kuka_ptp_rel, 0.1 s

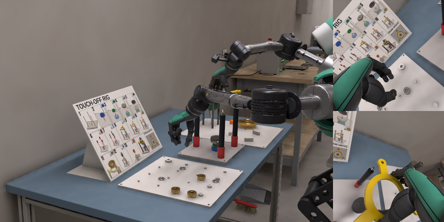R joints 122 16 -97 93 -102 101 -74, 523 -9 237, 0 -1 -100, 83 -56 0, 96, tips 14 -17 120, 22 110 122, 4 106 125, -12 103 122, -28 101 104. L joints 108 66 -103 108 70 -54 39, 563 255 107, 0 0 -100, -98 17 0, 25, tips 15 -27 124, 24 -66 126, 6 -67 126, -10 -40 66, -22 -39 60. Torso joints 226. Base. Camera -88 1592 587, 46 -86 -24, -88 -47 1

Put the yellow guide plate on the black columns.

R: PTP_REL {A1 0.04, A2 -0.54, A3 -0.37, A4 -0.25, A5 0.04, A6 -0.32, A7 0.38}
R: GRIP(94.5)
L: PTP_REL {A1 0.32, A2 0.04, A3 0.19, A4 0.05, A5 0.27, A6 -0.31, A7 -0.16}
L: GRIP(25.2)
SET_torso({t1 -2.4})
